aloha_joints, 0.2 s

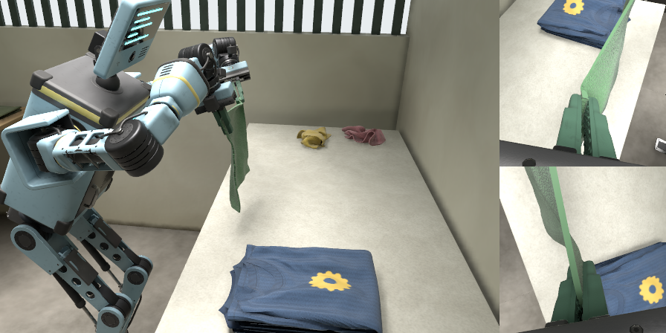R joints 132 31 -66 103 91 -104 -16, 508 -114 1144, 35 13 -93, 94 -4 34, 3. L joints 120 49 -56 111 102 -74 -16, 507 125 1164, 35 -66 -67, -94 -23 -26, 5. Torso joints 382. Base. Camera 710 -1223 1540, -11 90 -41, 99 13 0
[2.098, 0.853, -0.985, 1.935, 1.772, -1.285, -0.285, 0.04, 2.304, 0.545, -1.159, 1.801, 1.585, -1.811, -0.286, 0.03, 0.382, 0.000, 0.000, 0.000]

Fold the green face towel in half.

[2.102, 0.853, -0.986, 1.932, 1.772, -1.293, -0.284, 0.00, 2.302, 0.549, -1.158, 1.803, 1.584, -1.810, -0.287, 0.00, 0.382, 0.000, 0.000, 0.000]
